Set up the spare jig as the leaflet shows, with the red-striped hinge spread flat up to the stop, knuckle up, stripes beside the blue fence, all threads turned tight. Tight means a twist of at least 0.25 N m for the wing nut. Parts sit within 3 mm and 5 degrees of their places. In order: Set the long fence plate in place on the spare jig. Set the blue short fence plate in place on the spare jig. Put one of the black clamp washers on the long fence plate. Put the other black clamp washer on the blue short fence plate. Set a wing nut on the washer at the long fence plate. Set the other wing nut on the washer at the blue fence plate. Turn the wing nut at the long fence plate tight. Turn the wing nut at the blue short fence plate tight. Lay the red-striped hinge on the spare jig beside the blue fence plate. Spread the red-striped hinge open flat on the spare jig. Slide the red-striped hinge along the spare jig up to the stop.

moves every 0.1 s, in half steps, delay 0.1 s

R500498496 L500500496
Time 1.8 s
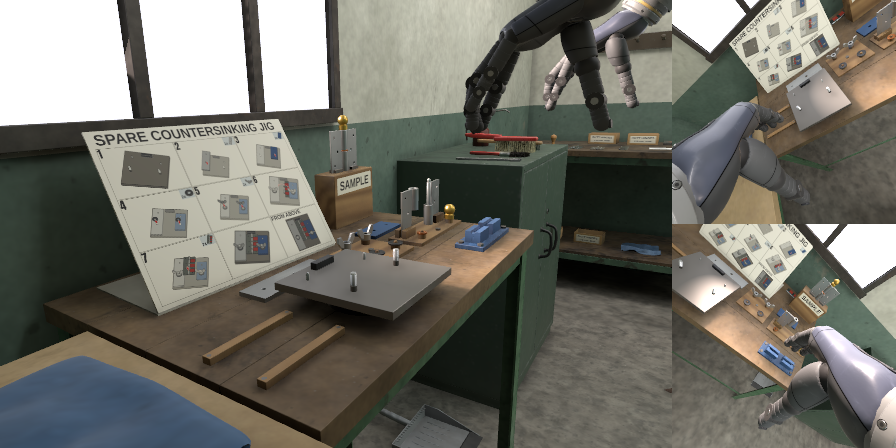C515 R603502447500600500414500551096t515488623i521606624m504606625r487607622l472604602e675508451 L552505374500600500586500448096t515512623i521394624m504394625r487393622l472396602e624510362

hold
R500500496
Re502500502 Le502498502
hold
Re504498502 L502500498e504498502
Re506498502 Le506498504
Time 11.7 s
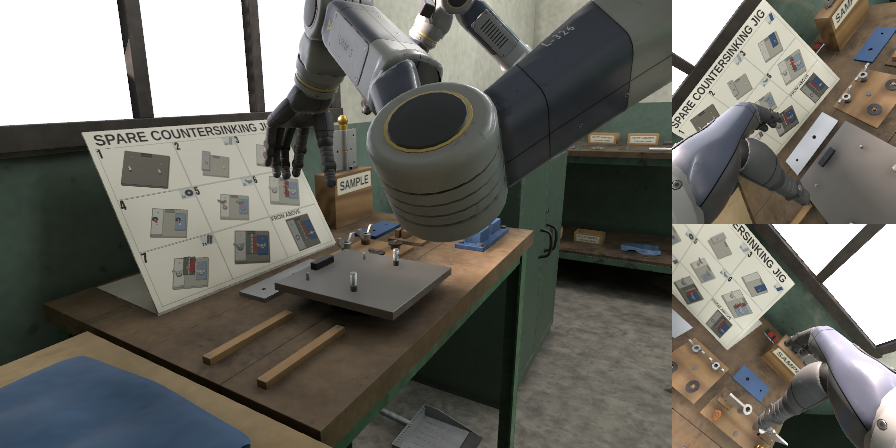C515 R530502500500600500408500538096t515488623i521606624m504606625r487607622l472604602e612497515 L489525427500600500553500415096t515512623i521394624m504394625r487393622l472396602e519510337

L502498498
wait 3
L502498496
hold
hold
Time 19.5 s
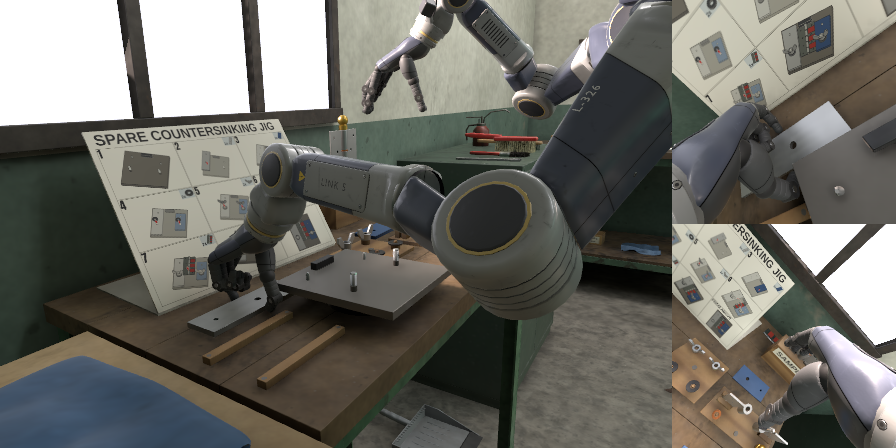C515 R530502500500600500408500538096t515488623i521606624m504606625r487607622l472604602e612497515 L465571415500600500581500441041t515491617i515415618m506456575r490459566l478461560e532527335

L502512498t500495492i500504492
L502516498
L500518498t501495493i501504493
L502512498t500499499i500501500
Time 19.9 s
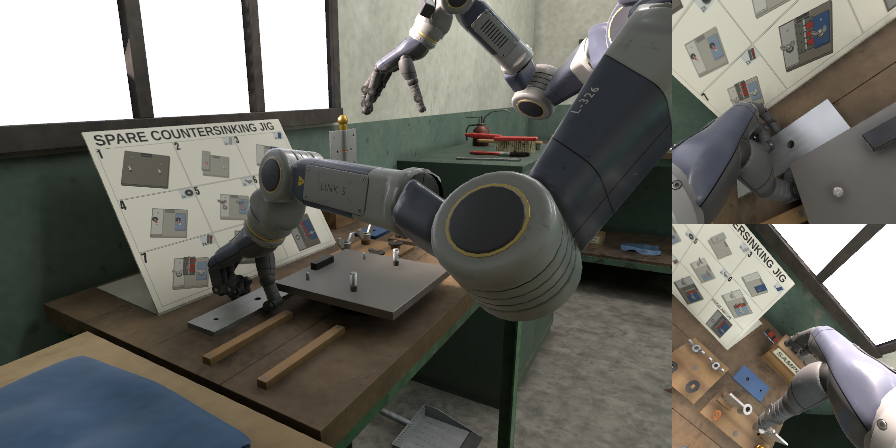C515 R530503500500600500408500538096t515488623i521606624m504606625r487607622l472604602e612497515 L465573415501600500581499441035t515487610i515418610m506456575r490459566l478461560e532527336

Lt500490501i501511500m500500498r500500499l501499499
Lt501480498i502521496m500500497r500500497l501500497
L502510498t503472494i505528491m500500497l501500497
Lm500500497r500500497l501500497
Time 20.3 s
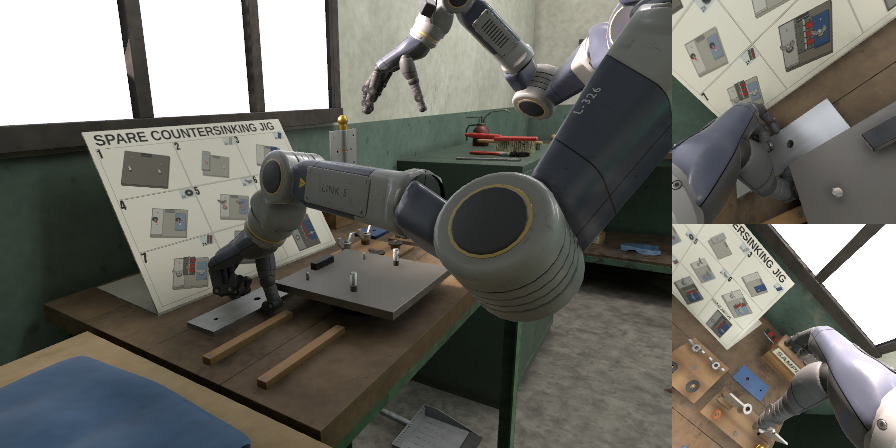C515 R530502500500600500408500538096t515488623i521606624m504606625r487607622l472604602e612497515 L465573415500600500581500441032t515485610i515421610m506456572r490459564l479461558e532527336

Lt503473493i505526490m500500497r500500497l501500497
Lm500500497
L504508498500500500500m500500497r500500497l500500498
L504500498
L504490498i503526490m500500497r500499497l500499498
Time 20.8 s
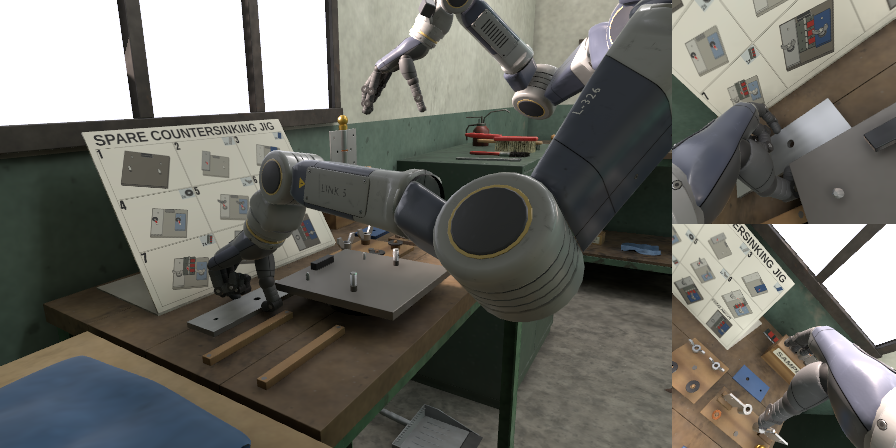C515 R530502500500600500408500538096t515488623i521606624m504606625r487607622l472604602e612497515 L465573415500600500582500442032t516485609i517421610m506456568r490460560l479461554e532527336

L504482500
L504472498m500500497l500499498
L502452498r499499498
L500428498502502500500
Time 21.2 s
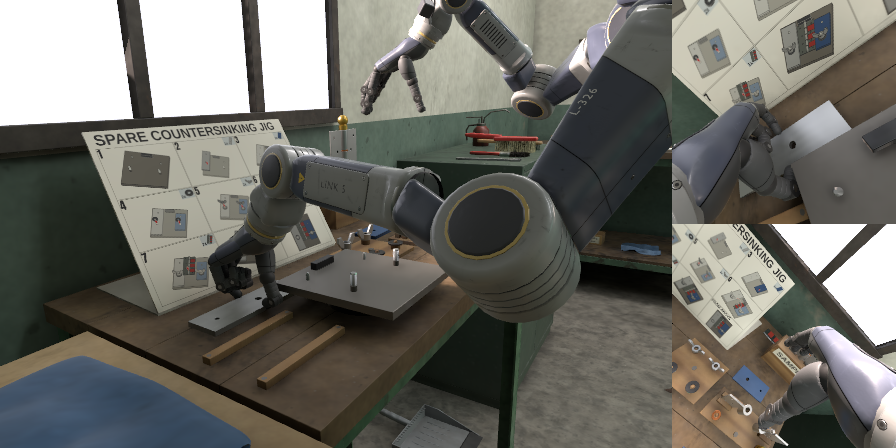C515 R530503500500600500408500538096t515488623i521606624m504606625r487607622l472604602e612497515 L466571415501600500581499442031t516485611i516422611m506456565r490459557l479460552e532527335

L500406500500504500500t503473490m500499499r500499499l500499499e468464493
L504394498500508500500e464456493
L514406495500520500500e475464488
L525430492500532500500e485474483
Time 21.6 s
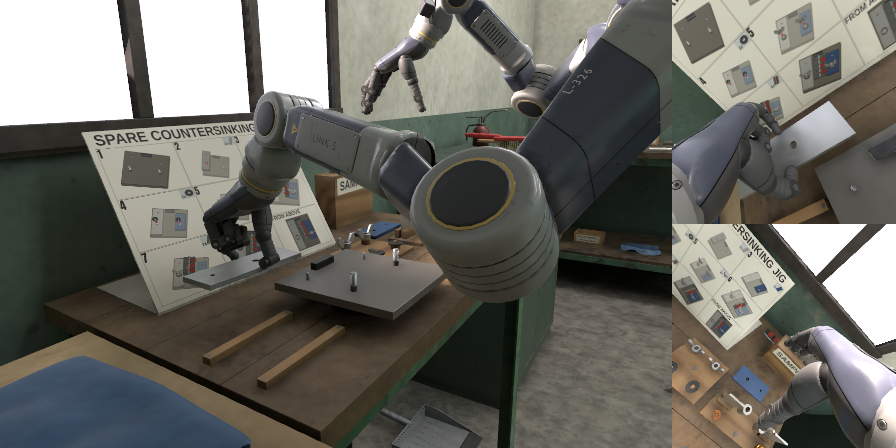C515 R530502500500600500408500538096t515488623i521606624m504606625r487607622l472604602e612497515 L466553415501600500579500439031t517484611i516422611m506455563r490458556l478459551e527521334

L531452493500536500500e494484481
L531466491500536500500e498490482
L531478491500536500500e499494484
L531482491500536500500e501496486
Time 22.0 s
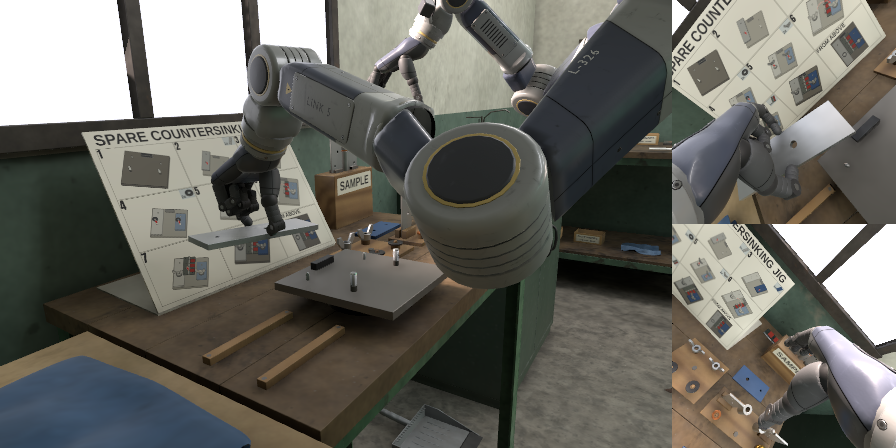C515 R530502500500600500408500538096t515488623i521606624m504606625r487607622l472604602e612497515 L471542413500600500562500421031t517484611i516422611m506455563r490458556l478459551e525518330

L533486491500536500500e503496488
L533490489500536500500e503496488
L533492491500536500500e501498490
L533494491500536500500e500498494
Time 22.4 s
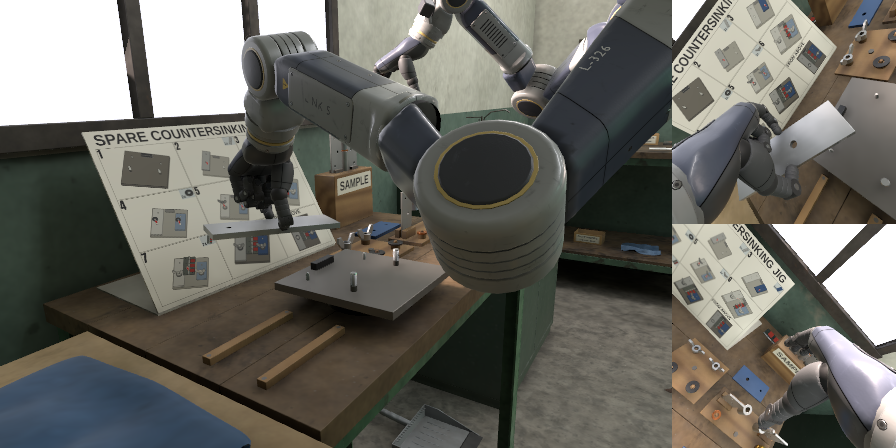C515 R530502500500600500408500538096t515488623i521606624m504606625r487607622l472604602e612497515 L478540411500600500538500407031t517484611i516422611m506455563r490458556l478459551e526517327

L533494491500536500500e500496496
L533494491500538498500e498496496
L533496491500538498500t500473490r499499500e496496498
L533496491500536500500e498496500
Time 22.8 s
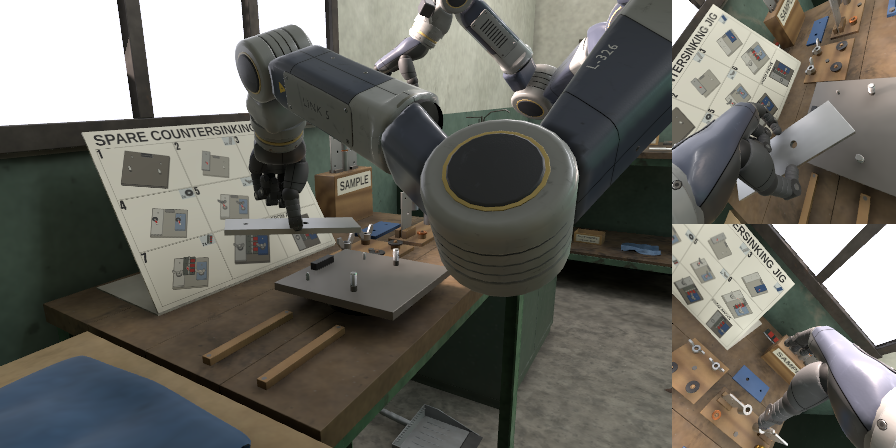C515 R530502500500600500408500538096t515488623i521606624m504606625r487607622l472604602e612497515 L485540410500600500511500401031t517484611i516422611m506455563r490458556l478459551e527517325

L533496491500536500500e498496500
L533498489500536500500e496496502
L533500489500536500500e496496502
L533500491500536500500e496496504
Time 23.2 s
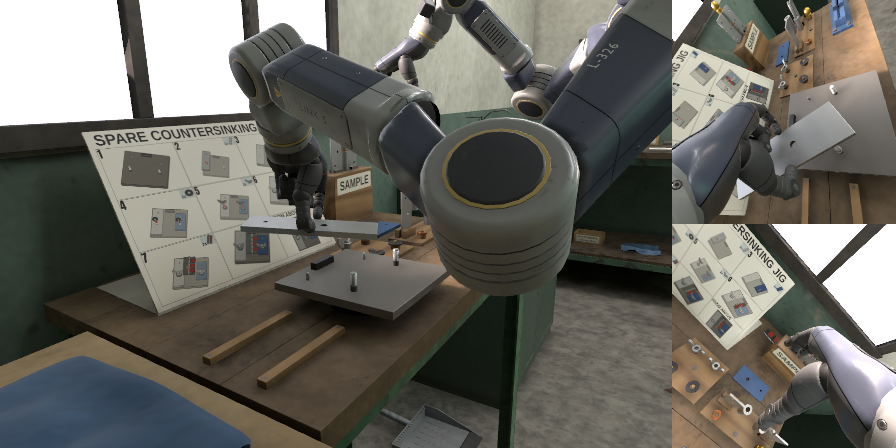C515 R530503500500600500408500538096t515488623i521606624m504606625r487607622l472604602e612497515 L491540408500600500483500401031t517484611i516422611m506455563r490457556l478459551e526517325

L533502491500536500500e496496506
L531506491500536500500e495496508
L531518493500536500500e497500508
L529530494500532500500e499506508
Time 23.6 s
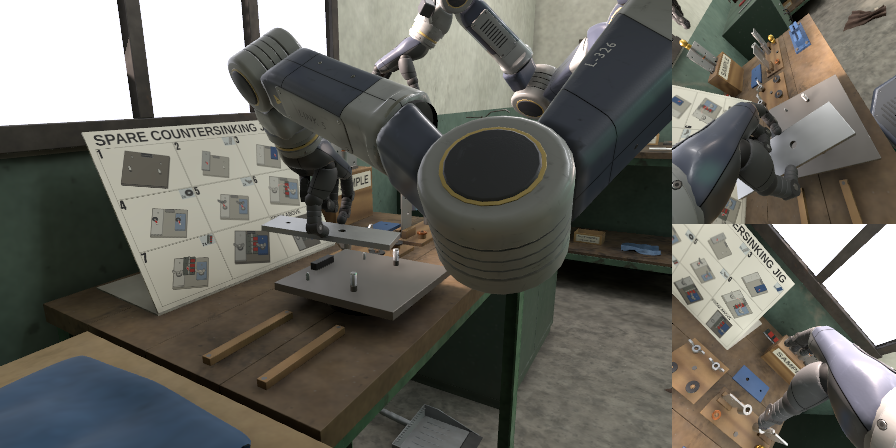C515 R530502500500600500408500538096t515488623i521606624m504606625r487607622l472604602e612497515 L498542406500600500457500410031t516484611i516422611m506455563r490457556l478459551e526516325

L516538495498522500500e503510508
L506540497498510500500e507512507
L502524498500504500500e504506502
hold
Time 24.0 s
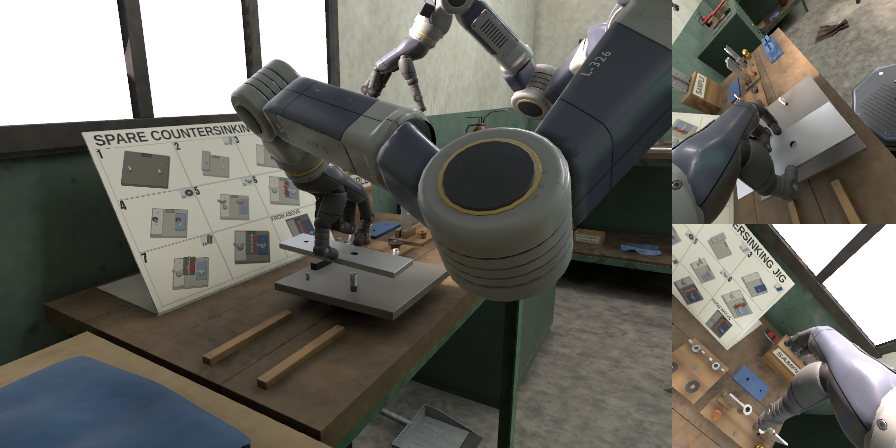C515 R530502500500600500408500538096t515488623i521606624m504606625r487607622l472604602e612497515 L501551405500600500442500419031t516484611i516422611m506455563r490457556l478459551e527519327

hold
hold
hold
L500500500494502496500
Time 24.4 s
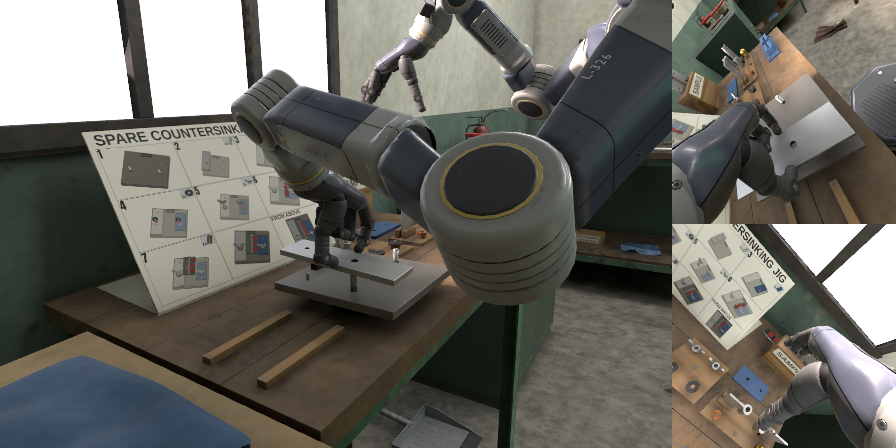C515 R530502500500600500408500538096t515488623i521606624m504606625r487607622l472604602e612497515 L501552405500600500441500419031t516484611i516422611m506455563r490457556l478459551e527519327

L498504502491504493500
L498506502491504493500
L500506500
L502506498
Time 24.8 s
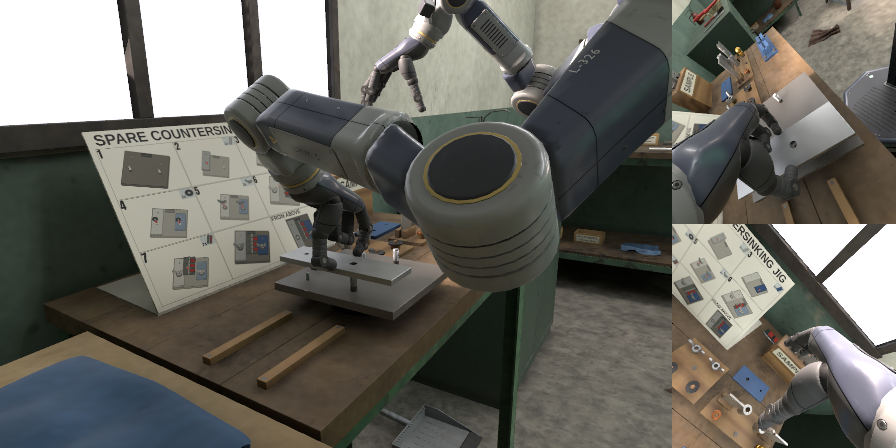C515 R530502500500600500408500538096t515488623i521606624m504606625r487607622l472604602e612497515 L501554405504600494440498420031t516484611i516422611m506455563r490457556l478459551e525517329

L502506498500500500500
L502506498
L502506500498500500500
L502506500
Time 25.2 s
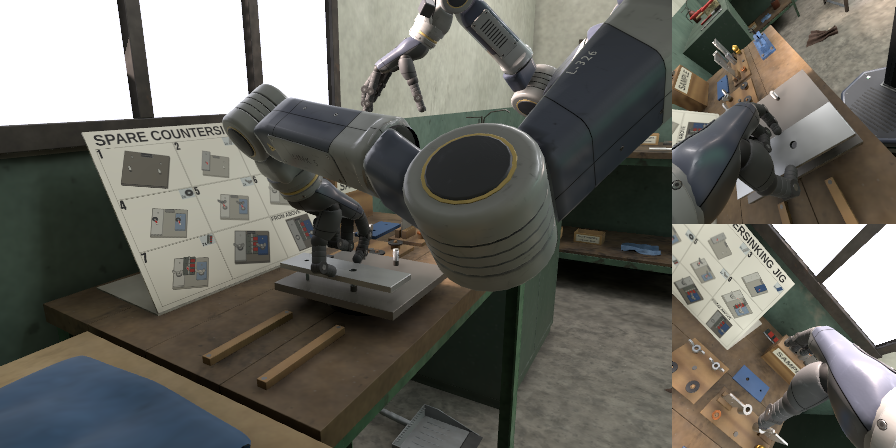C515 R530502500500600500408500538096t515488623i521606624m504606625r487607622l472604602e612497515 L501556405505600494439498420031t516484611i516422611m506455563r490457556l478459551e525518330

L502506498
L502506498
L502506498
L502506498
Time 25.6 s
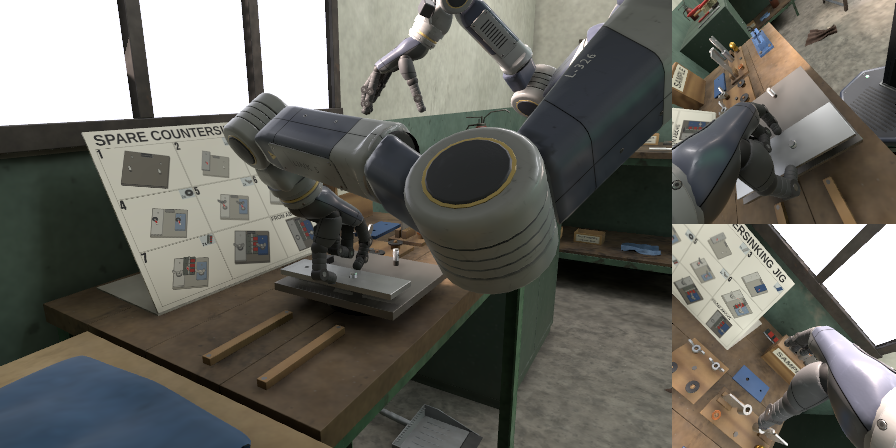C515 R530502500500600500408500538096t515488623i521606624m504606625r487607622l472604602e612497515 L501559405505600493440497420031t516484611i516422611m506455563r490457556l478459551e526519330

L502508498
L502506500
L502506500
L502502498
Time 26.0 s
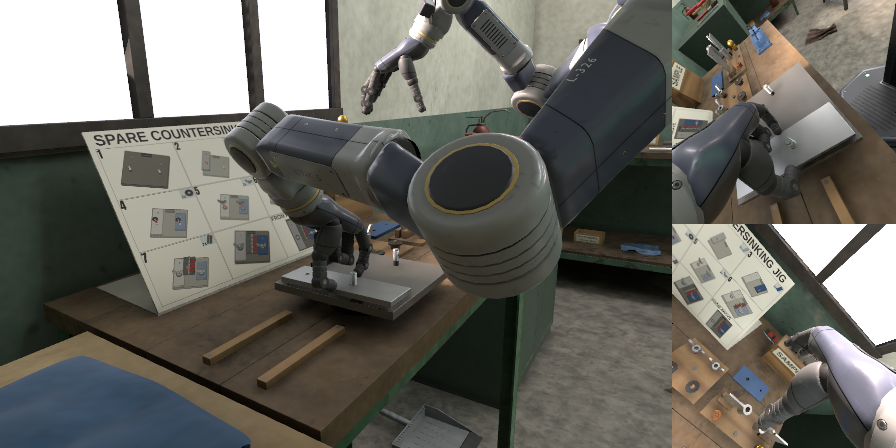C515 R530502500500600500408500538096t515488623i521606624m504606625r487607622l472604602e612497515 L501561405505600493440497420031t516484611i516422611m506455563r490457556l478459551e526520331

hold
hold
hold
Ri499500500m500490500r500497501
Ri497500500m500466493r500476499l501488505
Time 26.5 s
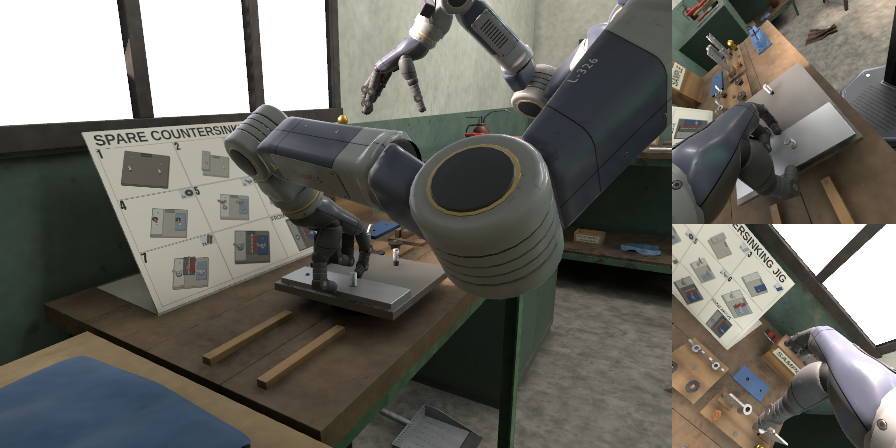C515 R530502500500600500408500538096t515488623i521606624m504606625r487607622l472604602e612497515 L501561405505600493439498420031t516484611i516422611m506455563r490457556l478459551e527520331

Ri495500500m501445471r501442481l504457504
Ri495500500m502452457r502441455l507438480
Rm501475462r502464451l505452456
Rm501493481r501490469l502480458
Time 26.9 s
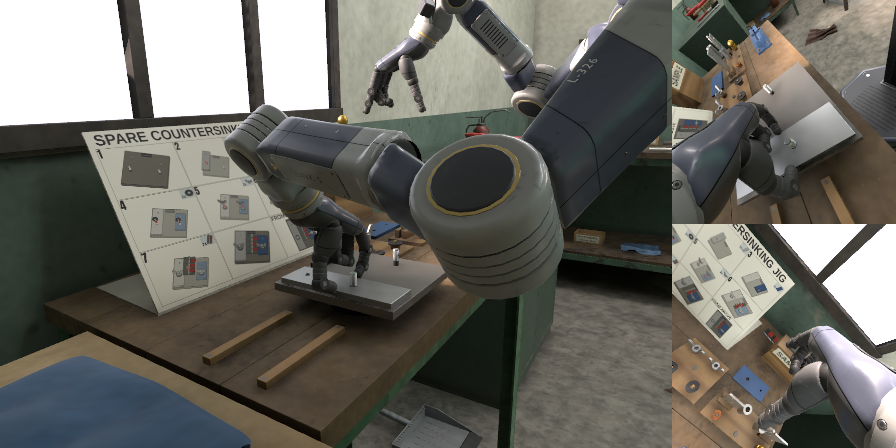C515 R530502500500600500408500538075t515488623i516605624m505551598r488549601l476559604e612497515 L501561405505600493439498420031t516484611i516422611m506455563r490457556l478459551e527520331

Rm501498493l500499477
Rm500500495r501500498l501500495
Rm500500496r501501495l501500497
Rr500500498
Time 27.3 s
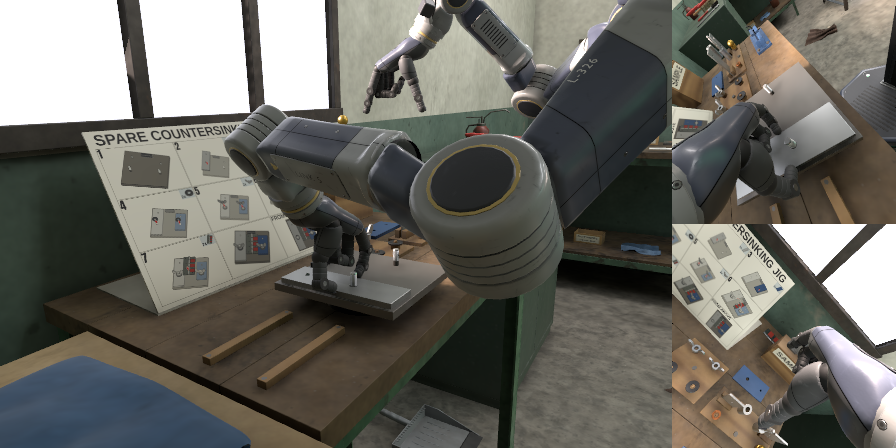C515 R530502500500600500408500538072t515488623i515605624m506543577r490539570l478539562e612497515 L501561405505600493439498420031t516484611i516422611m506455563r490457556l478459551e527520331

Rr500500498
Rr500500499
hold
Lt500473490
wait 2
R500516504500488500500t500505502i500489502 L502502498500500500500t500482494i503518494
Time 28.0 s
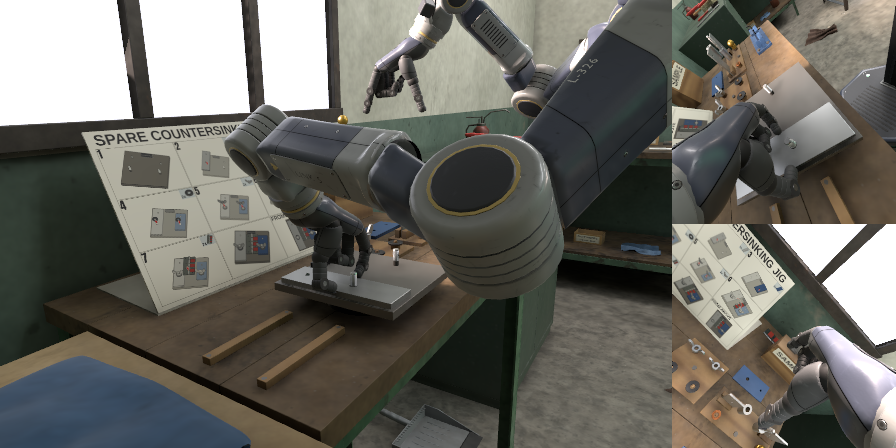C515 R530502500500600500408500538072t515488623i515605624m506544574r490540567l479539560e612497515 L501561405505600493440498420031t516484611i516422611m506455563r490457556l478459551e527520331

R497538512500472498500t500512501i500483498 L500500498t500496499i501504499
R494564520498454496500i500485496 L502498498t500501502i500499502
R492582525499442494500t500511499i500493496 L502494498t500503504i500498504
R492592527500434494500t500509494i500497495 L502490498t499504506i500496506
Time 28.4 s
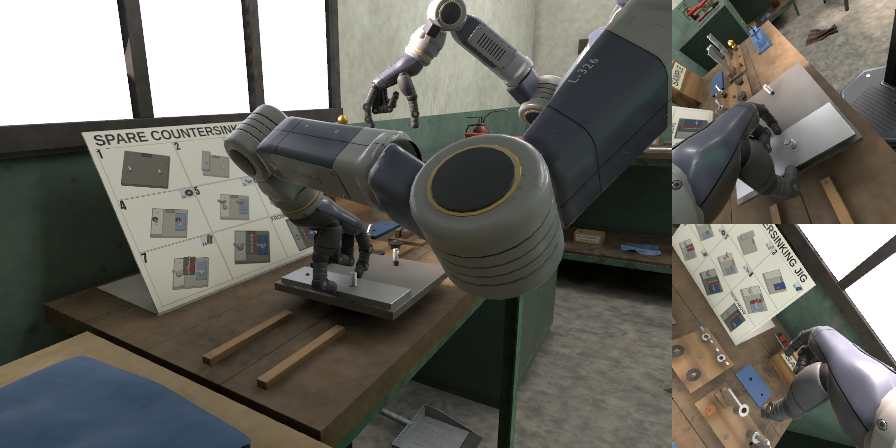C515 R529513503503600500401503514051t515499624i515588622m506544574r490540567l479539560e616503514 L501561405505600493440498420032t516485612i516421612m506455563r490457556l478459551e527520331

R492596529502430494500t500506495i500498497e507528487 L500484498t500503505
R492596529502430496500t500505498i500498500e493514491 L500470496500498500500t500501502i500498503m500501502r500501501l500501501
R492596529502430496500t500500501i500500499 L499458490500494500500t500502500i499498501m500501505r500502504l501503503
R492596527504430496500t499501497i500500499 L491454461502472502500m500502507r500501503l501502505
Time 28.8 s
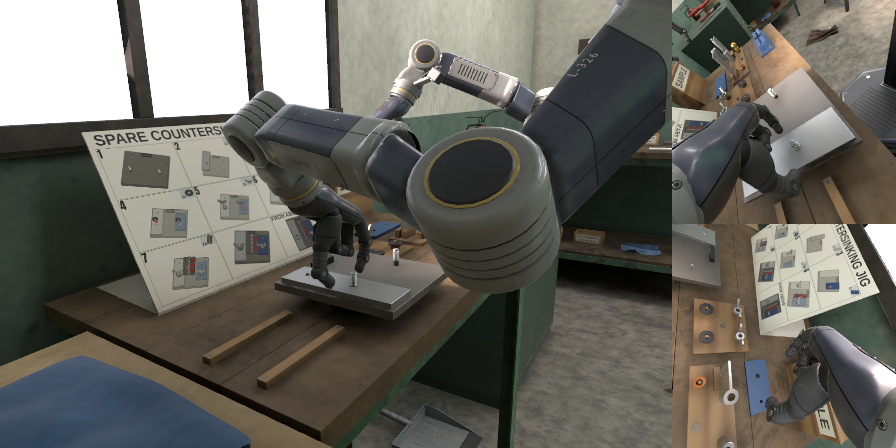C515 R527534510507600503407508463041t515508620i515585619m506544574r490540567l479539560e617510511 L501556405505600493441497420037t516488617i516417618m506456564r490458557l478459551e526518330

R490596527504430494500 L482454430502450502500t499503500m500501507r500501507e534508431
R492590525504432496500t500501497 L477456412504438502500i500499500m500500506l500500502e549512422
R494580524506438499500 L476456408504434504500r500501505l500499503
R497560518506454499500 L476456406502432504500r500500502
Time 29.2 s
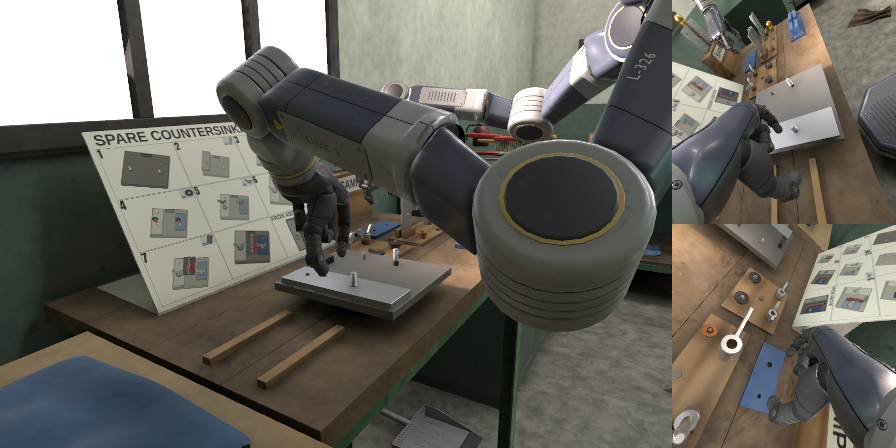C515 R524555517508599509438512422041t515509617i515585618m506544574r490540567l479539560e607509509 L496547390505600497475498403040t515491617i515415618m506457573r490460564l478461556e533520317

R497538512504470498500 L476456408500432504500r500500501l500500503
R500518506502486500500 L476456408500432504500r500500501
L475458410500434504500e545502460
L477460414500436504500
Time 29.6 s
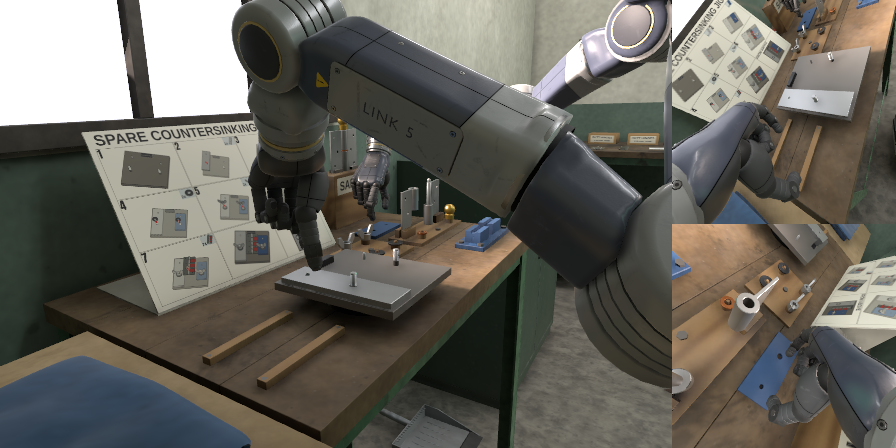C515 R524562519507599512454514412040t515509617i515585618m506544574r490540567l479539560e599507507 L490537370503600500526499403041t515491617i515415618m506456574r490460566l478461559e546524306

R502498500500500500500 L481462420500442504500l501500500
R502498500 L485470441500456502500
L491482463498472502500
L496492482498486500500
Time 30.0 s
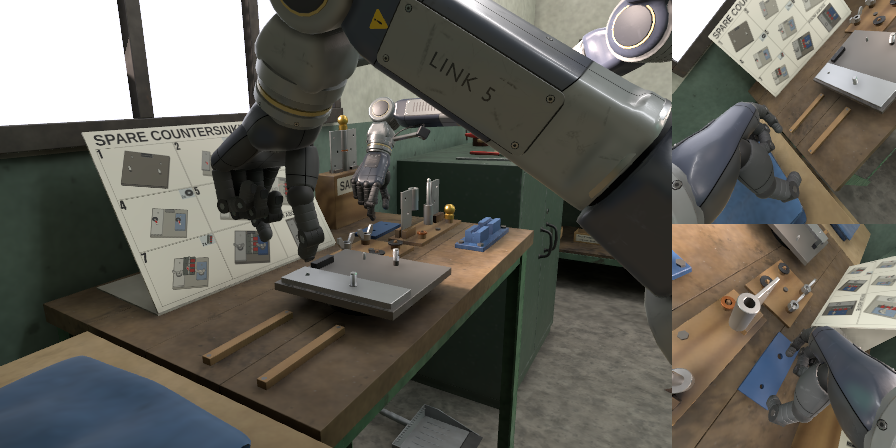C515 R524562519507599512454514412040t515509617i515585618m506544574r490540567l479539560e599507507 L486530355500600501561500420041t515491617i515415618m506456574r490460566l479461559e553524300

hold
hold
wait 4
R504498498
hold
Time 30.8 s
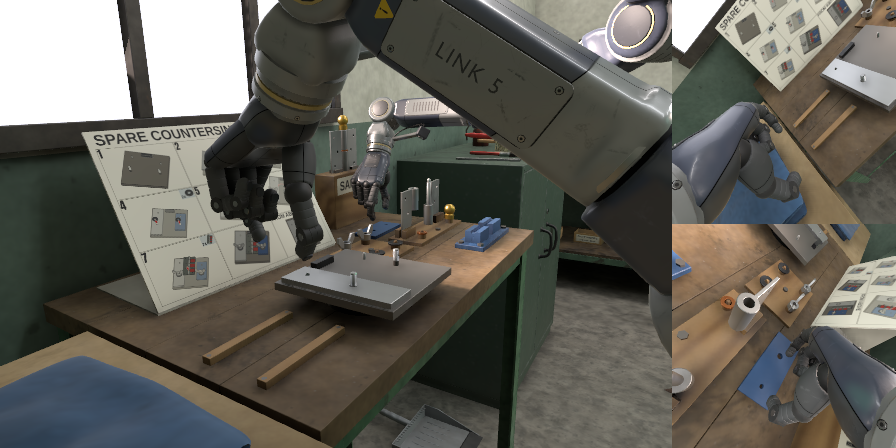C515 R524562519507599512454514412040t515509617i515585618m506544574r490540567l479539560e599507507 L486530353501600500563500423041t515491617i515415618m506456574r490460566l479461559e553523300

hold
hold
R500516498
R500532498
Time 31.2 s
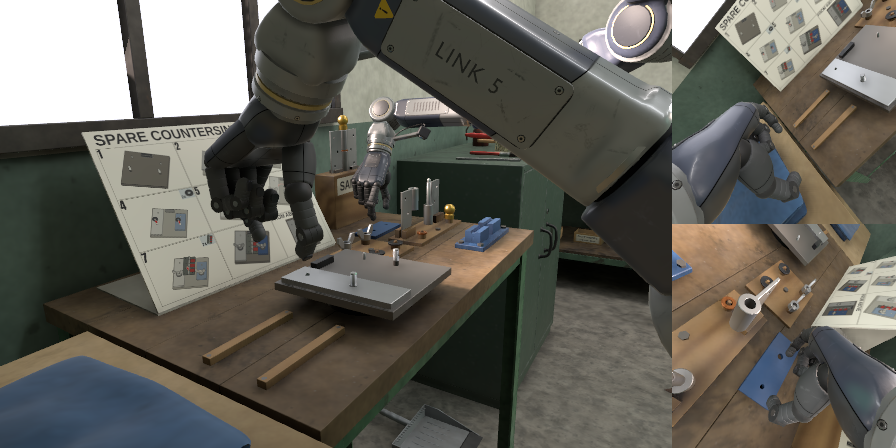C515 R524562519507599512454514412040t515509617i515585618m506544574r490540567l479539560e599508507 L486530353500600500563500423041t515491617i515415618m506456574r490460566l479461559e553523300

R502534498 L502500500
R504524502
R507512517
R509502531502500502500 L504498500
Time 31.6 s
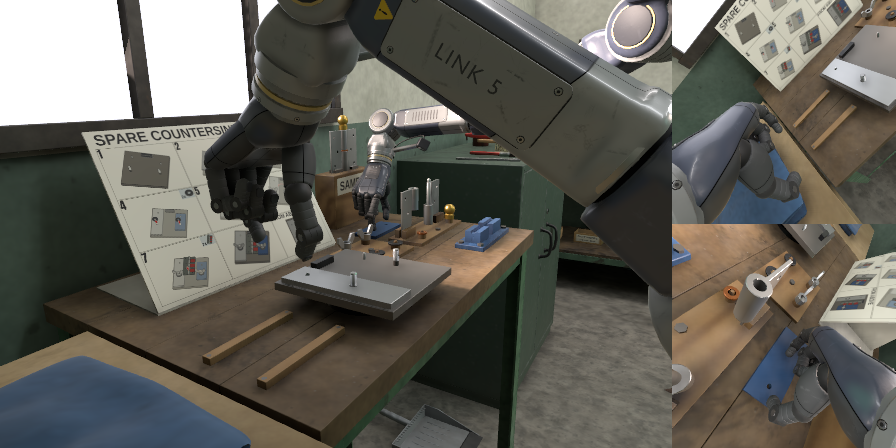C515 R524569519507599512454514412041t515509617i515585618m506544574r490540567l479539560e598510506 L486530354501600500563500423041t515491617i515415618m506456574r490460566l479461559e553523300

R514500545
R516500547
R513492537i500498501
R508482523500502500500i500497501
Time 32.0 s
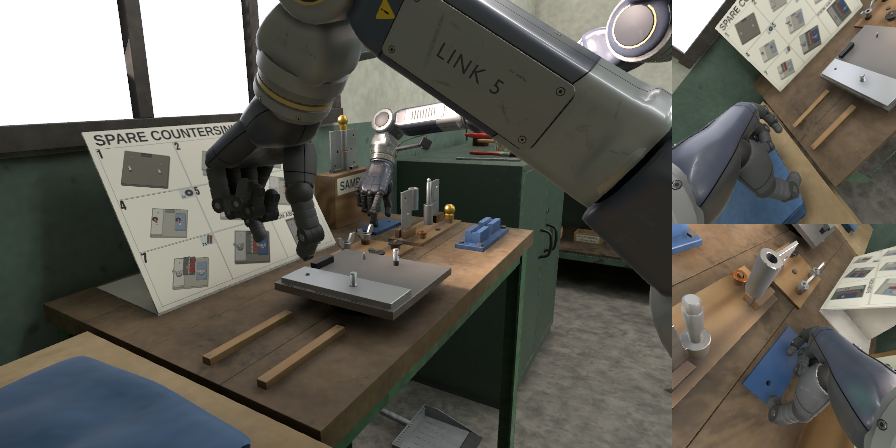C515 R526569528506599512454514412041t515509617i515587618m506544574r490540567l479539560e596507506 L486530354500600500563500423041t515491617i515415618m506456574r490460566l479461559e553523300

R505462510500510500500e509484513
R502444502500522500500e529488518
R500446496498542502500i500500499
R501460492498562504500
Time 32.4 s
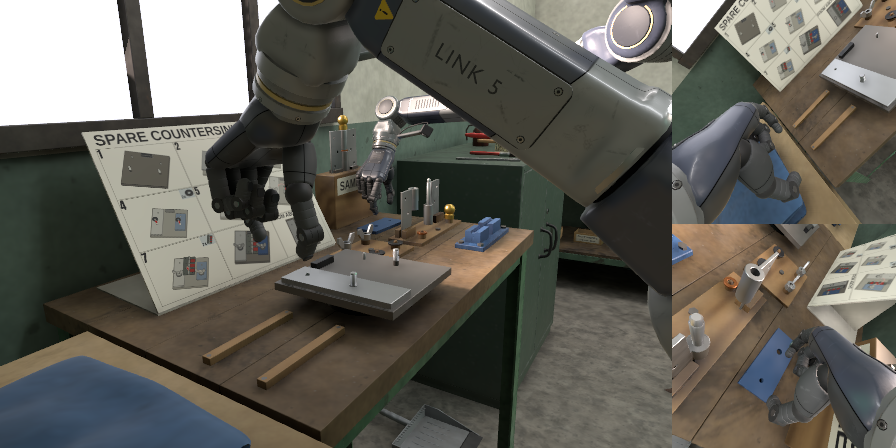C515 R527560531507599511443513419040t515509617i515584618m506544574r490540567l479539560e599504509 L486530354501600500563500423041t515491617i515415618m506456574r490460566l479461559e553523300

R501476492498570506500i500501500
R501486492498572506500
R501494492498572506500e555534491
R499496492500572506500
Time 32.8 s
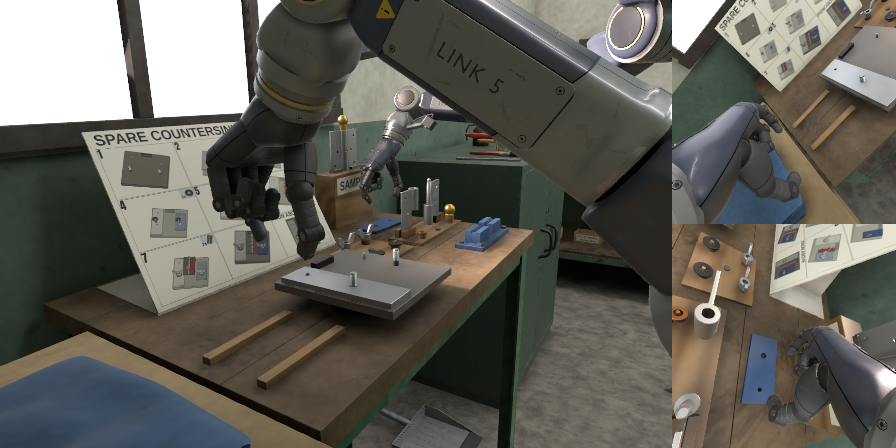C515 R527556529508600506410510458040t515509617i515585618m506544574r490540567l479539560e613511509 L486530354501600500563500423041t515491617i515415618m506456574r490460566l479461559e553523300

R499498492500572506500
R501500492497572508500
R501502492497572508500
R501506492500572506500
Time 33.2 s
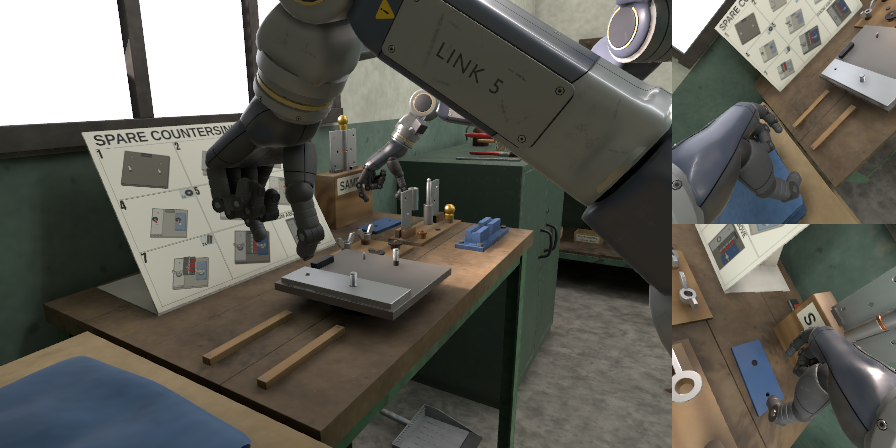C515 R526556527505600501401504511040t515509617i515585618m506544574r490540567l479539560e622519506 L486530354501600500563500423041t515491617i515415618m506456574r490460566l479461559e553523300

R499512492500572504500e500528476
R499520492500568504500e492526475
R501524492502552504500e490526477
R502526494502534502500e492520481
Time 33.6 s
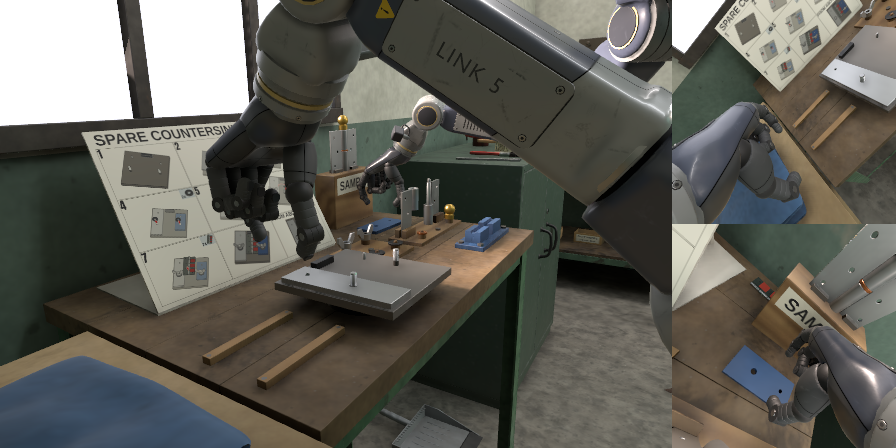C515 R526559526501600499418501558040t515509617i515585618m506544574r490540567l479539560e623526500 L486530354501600500563500423041t515491617i515415618m506456574r490460566l479461559e553523300

R500516498502518502500
R502506500
hold
hold
